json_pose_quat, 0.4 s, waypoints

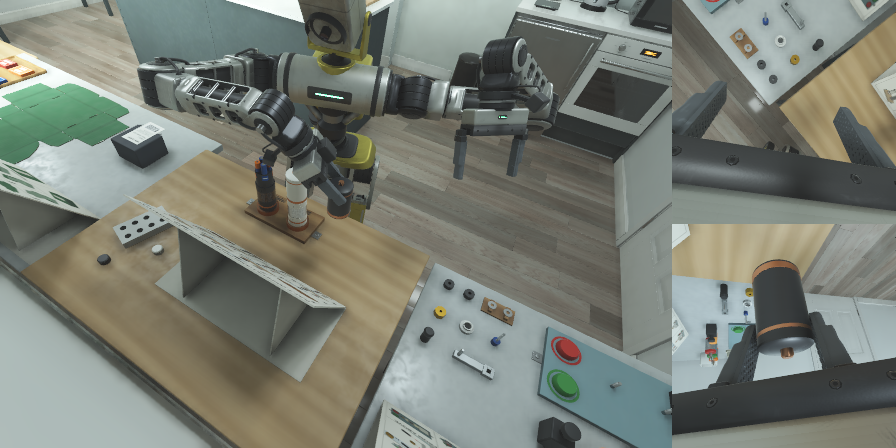R 404 85 243, -10 61 -79, -99 -17 -1, 51. L 337 373 303, 45 16 -88, 34 -94 0, 110. Base. Camera 901 140 704, -65 -7 -75, -19 98 7
{"right": {"position": [0.404, 0.085, 0.243], "rotation": [0.214, -0.723, 0.609, 0.246], "gripper": 0.051}, "left": {"position": [0.337, 0.373, 0.303], "rotation": [0.042, -0.954, -0.170, -0.244], "gripper": 0.110}, "base": [0.000, 0.000, 0.000]}

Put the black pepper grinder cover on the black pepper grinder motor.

{"right": {"position": [0.343, -0.033, 0.293], "rotation": [0.152, -0.836, 0.441, 0.288], "gripper": 0.043}, "left": {"position": [0.337, 0.373, 0.304]}}
